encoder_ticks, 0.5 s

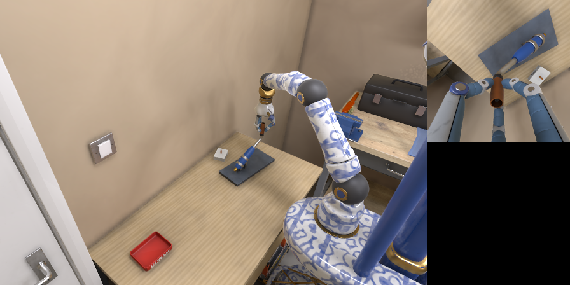R joints 19 37 -20 77 12 68 -56, 517 -283 209, -1 0 -100, 96 27 -1, 16, tips 0 -18 146, 12 7 146, -13 8 146. Torso joints 545. Base. Camera 67 807 977, 45 -66 -60, -82 -57 1
2267,2473,1823,2929,2190,2818,1415,16,0,-18,146,12,7,146,-13,8,146,545,0,0,2048

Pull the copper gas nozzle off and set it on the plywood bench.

2266,2460,1821,2923,2186,2833,1417,24,0,10,128,-22,-14,115,21,-12,116,545,0,0,2048
